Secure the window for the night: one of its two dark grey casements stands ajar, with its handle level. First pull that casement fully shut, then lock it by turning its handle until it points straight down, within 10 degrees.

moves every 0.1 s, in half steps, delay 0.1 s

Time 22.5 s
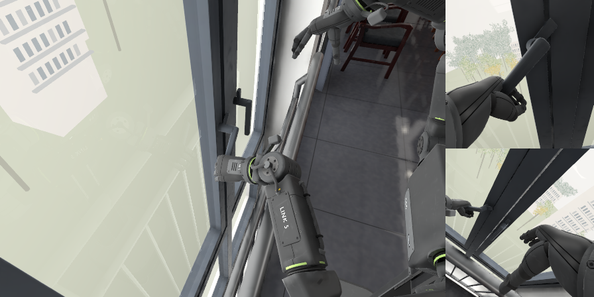C547 R558582401500600500407500537081t513490603i518589604m503590605r489590602l476588586e646571408 L502642367491583555598518489000t514460602i518452606m504461604r489456602l477450591e544623267

L524526553542498480500e490536513
L525522556541498482500
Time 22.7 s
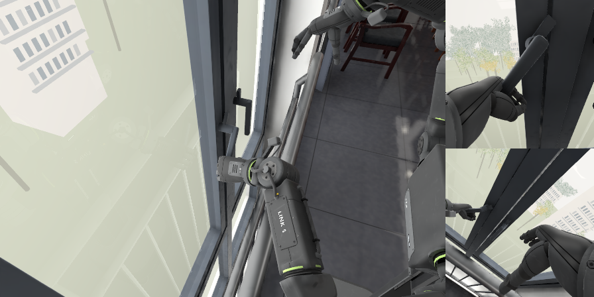C547 R557582401500600500407500537081t513490603i518589604m503590605r489590602l476588586e646571408 L504643371495576565599514492000t514460602i518452606m504461604r489457602l477449591e543626267

L526518558541498482500l500499500
L527512561542500480500
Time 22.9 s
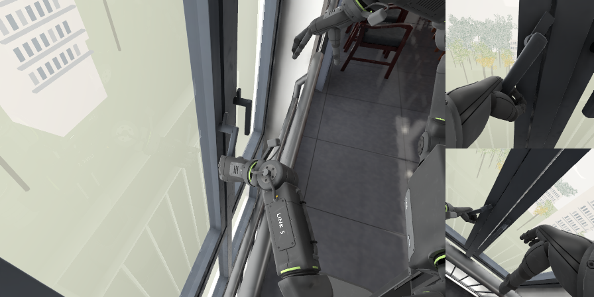C547 R557582401500600500407500537081t513490603i518589604m503590605r489590602l476588586e646571408 L505644375498568573599509494000t514460602i518452606m504461604r489457602l477449591e542629268

L528506559540500481500
L527502556534500483500r500501500
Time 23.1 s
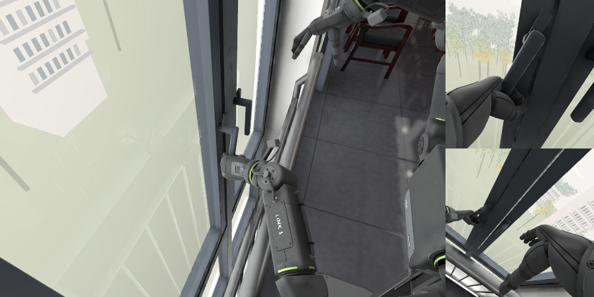C547 R557582401500600500407500537081t513490603i518589604m503590605r489590602l476588586e646571408 L507645379502558581600504495000t514460602i518452606m504461604r489457602l477448591e542632269

L523500550526500488500
L519500544
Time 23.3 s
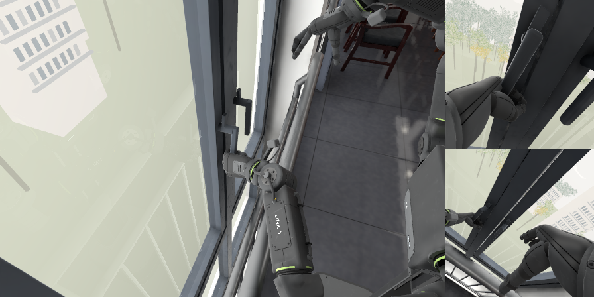C547 R557582401500600500407500537081t513490603i518589604m503590605r489590602l476588586e646571408 L509644383504550587600500495000t514460602i518452606m504461604r489457602l477448591e541636271

L517500534r500501499l500499500
hold
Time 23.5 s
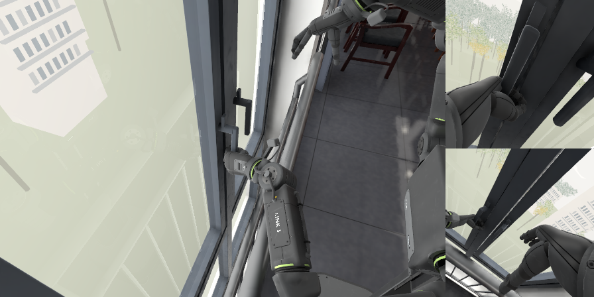C547 R557582401500600500407500537081t513490603i518589604m503590605r489590602l476588586e646571408 L510644385505546589600498495000t514460602i518452606m504461604r489458602l477448591e541638272

hold
hold
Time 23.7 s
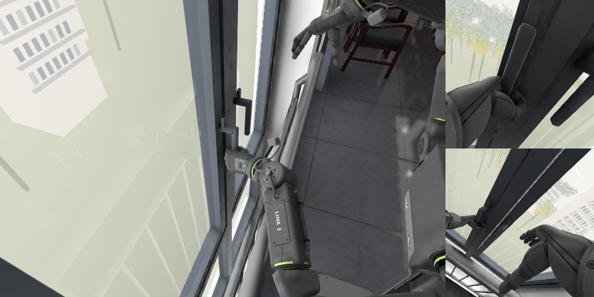C547 R557582401500600500407500537081t513490603i518589604m503590605r489590602l476588586e646571408 L510644386505545589600498495000t514460602i518452606m504461604r489458602l476448591e540638273

hold
hold
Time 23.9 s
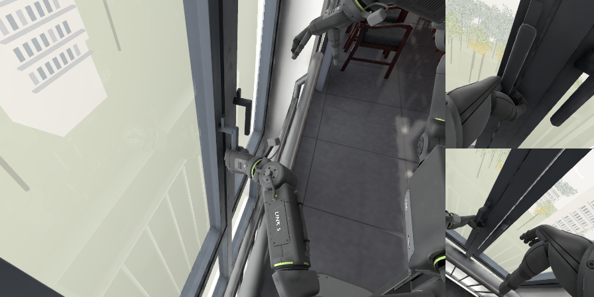C547 R557582400500600500407500537081t513490603i518589604m503590605r489590602l476588586e646571408 L510644386505545589600498495000t514460602i518452606m504461604r489458601l476447591e540638273

L504500506t498505501i500500499m500496501r500498501l500498501
L497498497t497513502i500495500m499490501r500491501l500494501
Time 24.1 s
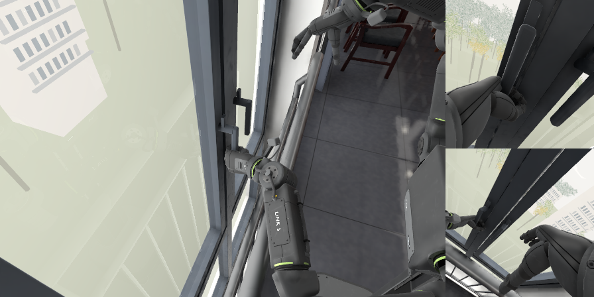C547 R557582401500600500407500537081t513490603i518589604m503590605r489590602l476588586e646571408 L510644386505545589600498495000t514460602i518452606m504461604r489458602l476447591e540638273

L495496491t497521503i500488501m499482502r500484501l500490500
L497492488t498521502i500487501m500480501r500482500l501491500e503488484
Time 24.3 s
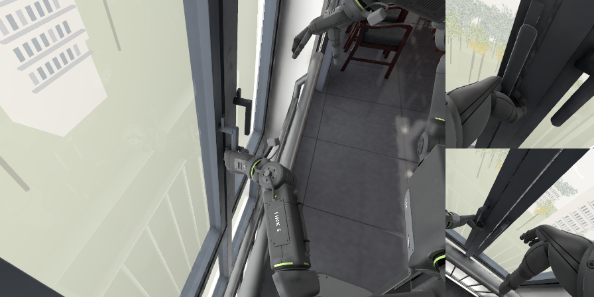C547 R557582401500600500407500537081t513490603i518589604m503590605r489590602l476588586e646571408 L510644386505545589600498495000t513464602i518451605m504458604r489455602l476445592e540638273

L498490481
L495486473498500504500t501506500i500493499m500490500
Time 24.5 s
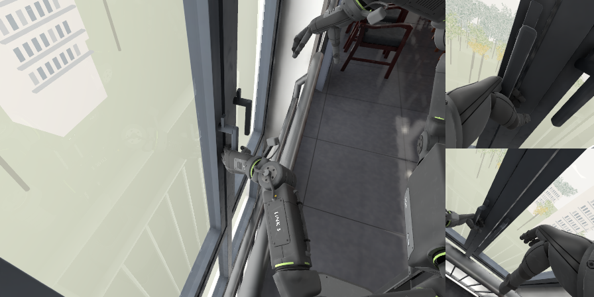C547 R558582402500600500407500537081t513490603i518589604m503590605r489590602l476588586e646571408 L510644385506546589600498495024t511481604i518442606m503445605r489441602l477437592e541638272

L491484467496500505500m500491500
L488482464496500505500t501500500
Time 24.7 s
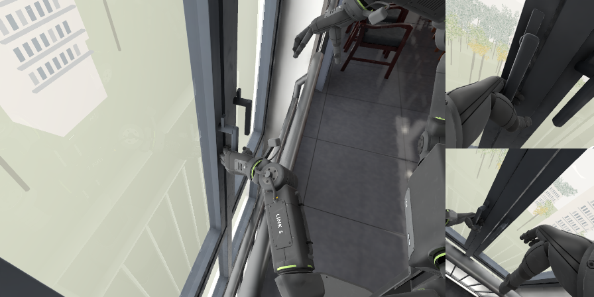C547 R558582402500600500407500537081t513490603i518589604m503590605r489590602l476588586e646571408 L509642383505546589600499495032t511484604i518438606m503441605r489438602l477436592e541637270

R500500500 L489480462492498507500i499500500m500494500
L491474458491498511500t501499500i500501500m500494500
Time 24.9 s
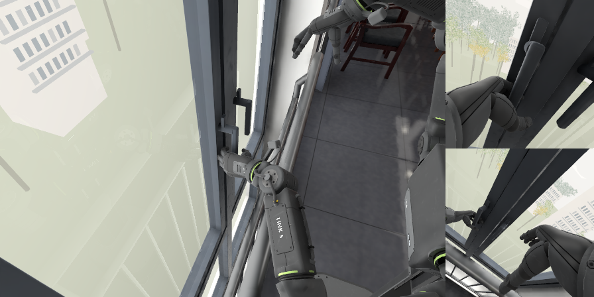C547 R558582401500600500407500537081t513490603i518589604m503590605r489590602l476588586e646571408 L509642381504547588600500495034t512484604i518437605m503439605r489437602l477436592e542636268

L492470455487498514500i500501500
L495466454484498517500m501498501
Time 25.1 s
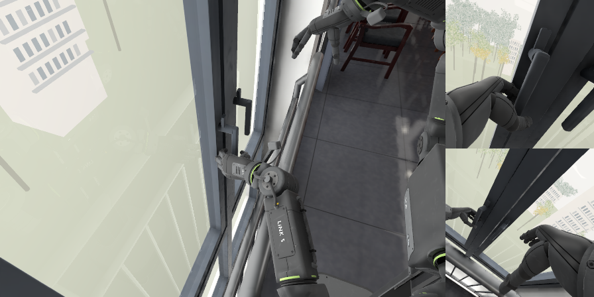C547 R557582402500600500407500537081t513490603i518589604m503590605r489590602l476588586e646571408 L507639376502550586600503496035t512484604i518437605m503435605r489437602l477436592e542635265

L501466459484496517500
L504470467484494515500m500503500e509468484
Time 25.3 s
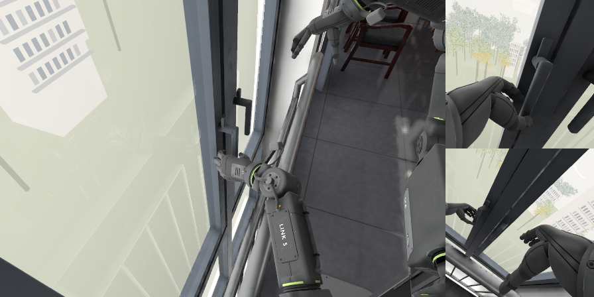C547 R557582402500600500407500537081t513490603i518589604m503590605r489590602l476588586e646571408 L506637372499554584600508497035t512484604i518438605m504434605r489437602l477436592e543633262

L506476477488494512500
L508482484491496509500m500503500
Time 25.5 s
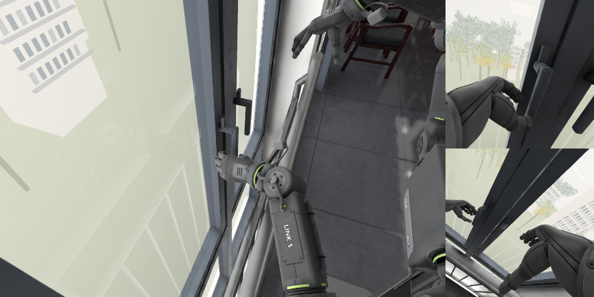C547 R558582401500600500407500537081t513490603i518589604m503590605r489590602l476588586e646571408 L506634369495558582599512498034t512483604i518438605m504435605r489437602l477436592e544630261

R502500501 Lm500502500
hold
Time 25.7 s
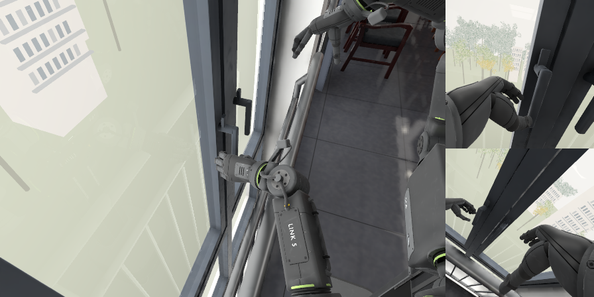C547 R558582402500600500407500537081t513490603i518589604m503590605r489590602l476588586e646571408 L507633368492559580599515499034t513483604i518438605m504437605r489437602l477436592e544628260

hold
L503498499
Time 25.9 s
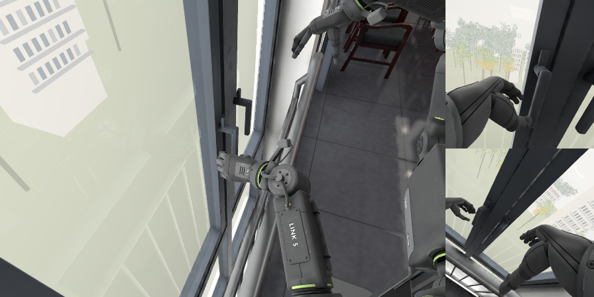C547 R557582402500600500407500537081t513490603i518589604m503590605r489590602l476588586e646571408 L507633368492560580599515499033t513483604i518438605m504438605r489437602l477436592e545628260

hold
hold
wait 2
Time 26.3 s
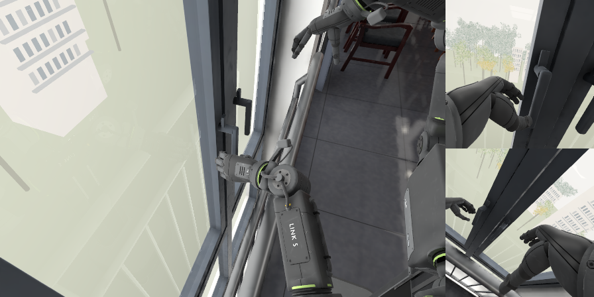C547 R557582402500600500407500537081t513490603i518589604m503590605r489590602l476588586e646571408 L507633368492560580599515499033t513483604i518438605m504438605r489437602l477436592e545628260

L504498500
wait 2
L515480487493496506500t500506500i500494500m500494500r500494500l500494500
L525462474488492512500t500512500i500489500m500488500r500488500l500490500
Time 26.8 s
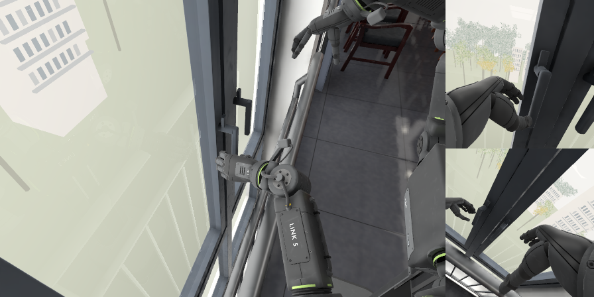C547 R557582402500600500407500537081t513490603i518589604m503590605r489590602l476588586e646571408 L507633368492560580599515499033t513484604i518437605m504438605r489437602l477436592e545628260

L540442461481490518500t500516500i500484500m500484500r500485500l500485497
L551430455479488521500t500518500i500483500m500483500r500485500l500486495
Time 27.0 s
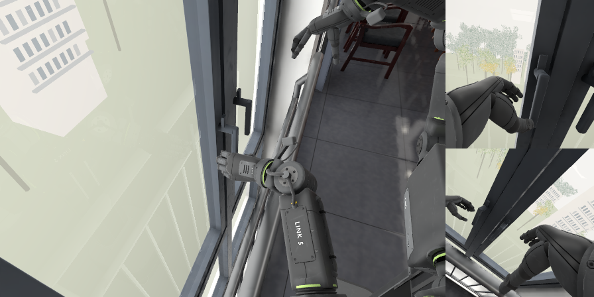C547 R557582402500600500407500537081t513490603i518589604m503590605r489590602l476588586e646571408 L509629365487563577598519501049t512491604i518429605m504429605r489429602l477427592e545626259

L560422455479490521500t500516499i500487500m500484500r500487500l500489495
L563422459482490520500i500492499e529434485
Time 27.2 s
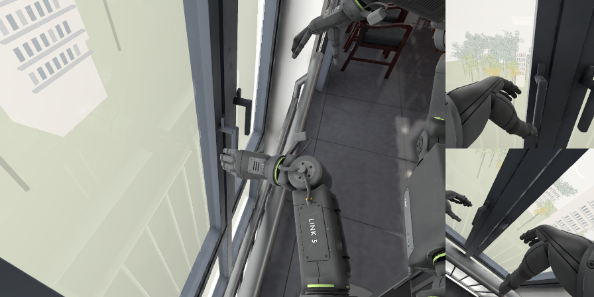C547 R557582402500600500407500537081t513490603i518589604m503590605r489590602l476588586e646571408 L513624361481566573597525503073t512503605i518417606m503418606r489419603l477420590e547622257

L557434467484494517500t500505499i500496499r500493499l499494497e533430485
L547448475488494512500e533436486
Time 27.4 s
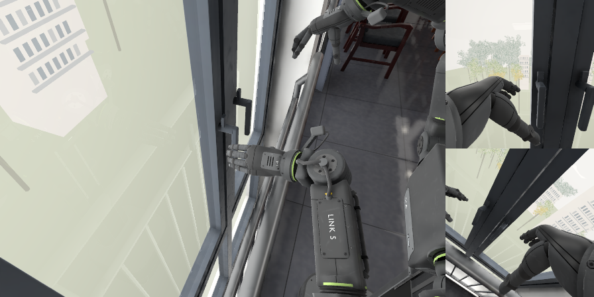C547 R558582401500600500407500537081t513490603i518589604m503590605r489590602l476588586e646571408 L518617358475568569595531504080t512510604i518413605m503411605r489413603l477414587e549618256

L529468485r500497500e521460492
L517484492497498503500
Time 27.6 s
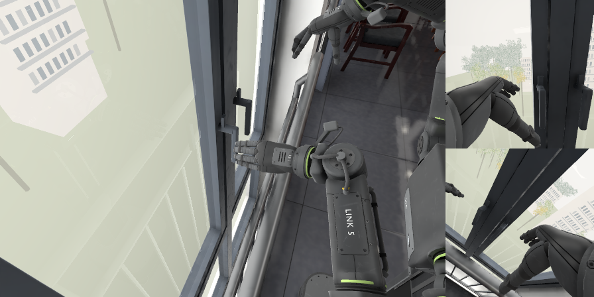C547 R558582402500600500407500537081t513490603i518589604m503590605r489590602l476588586e646571408 L521613356472570566594534504080t512511603i518411604m503411605r489410602l476413586e552612255

hold
hold
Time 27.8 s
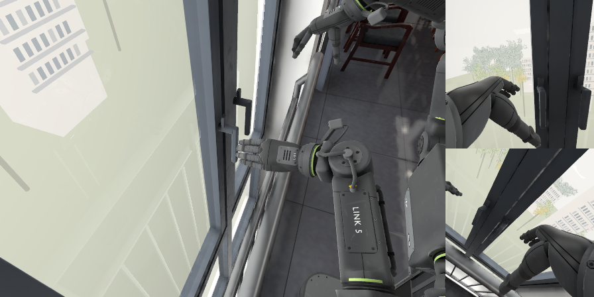C547 R558582402500600500407500537081t513490603i518589604m503590605r489590602l476588586e646571408 L522612355471570565594535505080t512511603i518411604m503411605r489409602l476413586e553609254

hold
hold
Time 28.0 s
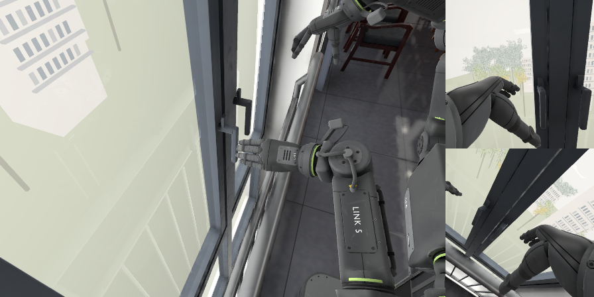C547 R557582402500600500407500537081t513490603i518589604m503590605r489590602l476588586e646571408 L522612355471570565594535505080t512511603i518411604m503411605r489410602l476413586e553609254

hold
hold
hold
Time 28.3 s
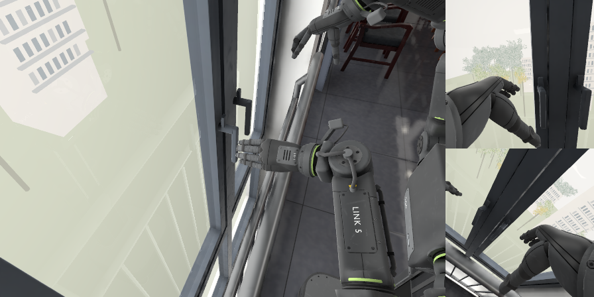C547 R557582402500600500407500537081t513490603i518589604m503590605r489590602l476588586e646571408 L522612355471570565594535504080t512511603i518411604m503411605r489410602l476413586e553609254

hold
hold
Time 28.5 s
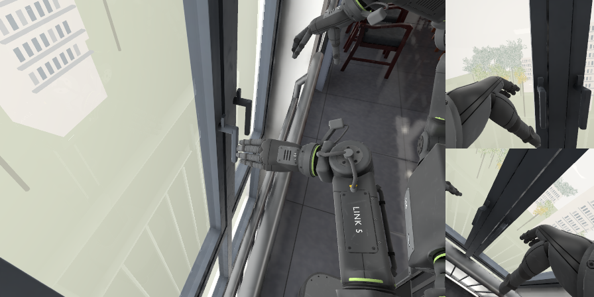C547 R558582402500600500407500537081t513490603i518589604m503590605r489590602l476588586e646571408 L522612355471570565594535504080t512511603i518411604m503411605r489410602l476413586e553609254

hold
hold
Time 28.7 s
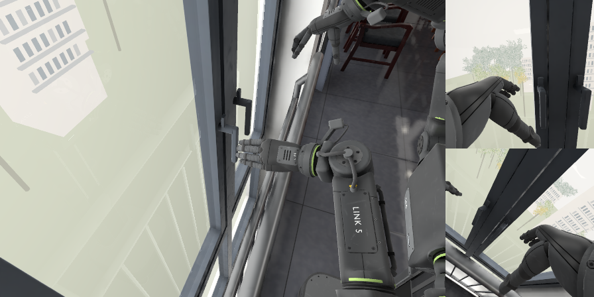C547 R557582402500600500407500537081t513490603i518589604m503590605r489590602l476588586e646571408 L522612355471570565594535504080t512511603i518411604m503411605r489410602l476413586e553609254

hold
hold
